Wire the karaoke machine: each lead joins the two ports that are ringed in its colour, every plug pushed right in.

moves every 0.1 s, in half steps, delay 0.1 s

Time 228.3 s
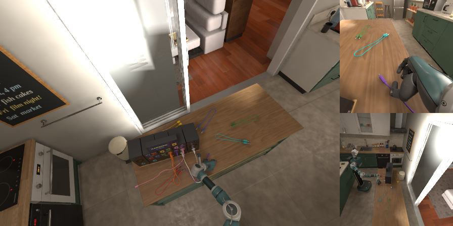C558 R537838339505583555600500491013t517527606i517567608m506543574r490540566l479539560e552775248

R501504497500502500500
hold
hold
R497502513
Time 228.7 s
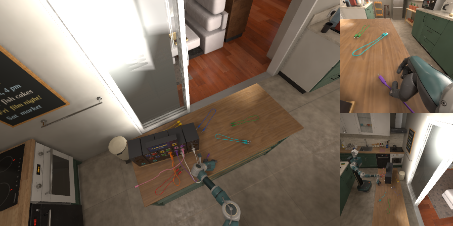C558 R537839339505583555600500491013t517527606i517567608m506543574r490540566l479539560e551776248

R495508530
R492520547
R490526552
R492524538503498501500
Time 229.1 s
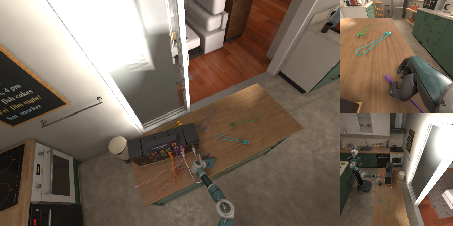C558 R536842346505583555600500490013t517527606i517567608m506543574r490540566l479539560e544778250

R496516518
R502508504
hold
hold
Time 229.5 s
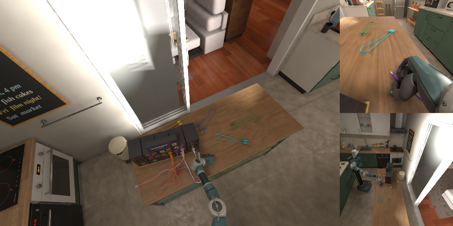C558 R536846351504583556600501491013t517527606i517567608m506543574r490540566l479539560e534781251

hold
hold
hold
R499496494
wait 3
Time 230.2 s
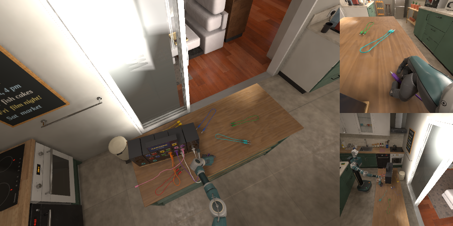C558 R536846350505583556600500491013t517527606i517567608m506543574r490540566l479539560e534781251

hold
R498500496
R498504496
R498506496
R498506496
R500504496
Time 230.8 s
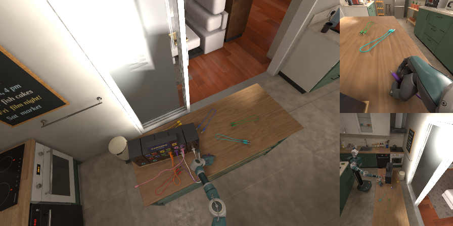C558 R536847351504583556600501491013t517527606i517567608m506543574r490540566l479539560e533781251

R500506496
R500508496
R498498496
R500498496
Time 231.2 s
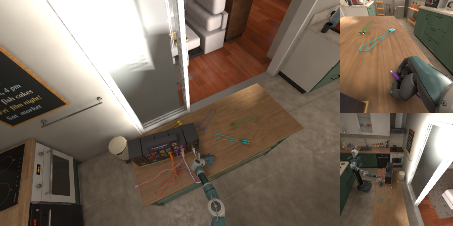C558 R536847351505583556600500491013t517527606i517567608m506543574r490540566l479539560e532782251

hold
hold
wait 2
Rt500502500i500498500
R500498496t500505500i500495500
